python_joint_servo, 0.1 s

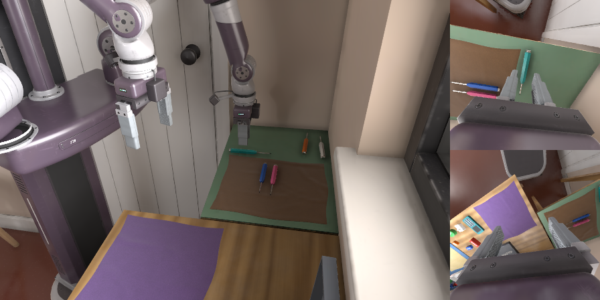R joints -26 7 12 114 0 47 26, 352 -46 1021, 0 0 -100, 0 100 0, 94. L joints 20 29 34 101 0 17 -2, 385 310 817, 0 0 -100, -32 95 0, 32. Torso joints 683. Base. Camera 803 -486 1371, -44 71 -55, 86 50 -3
right.servo_j([-0.455, 0.118, 0.207, 1.991, -0.001, 0.826, 0.455])
right.gripper.move(0.094)
left.servo_j([0.356, 0.498, 0.588, 1.754, -0.005, 0.299, -0.030])
left.gripper.move(0.032)
torso.move(0.683)
base.move(0.000, 0.000, 0.000)

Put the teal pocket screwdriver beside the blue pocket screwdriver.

right.servo_j([-0.454, 0.119, 0.207, 1.990, -0.001, 0.826, 0.455])
left.servo_j([0.359, 0.557, 0.607, 1.718, -0.008, 0.256, -0.040])
left.gripper.move(0.023)
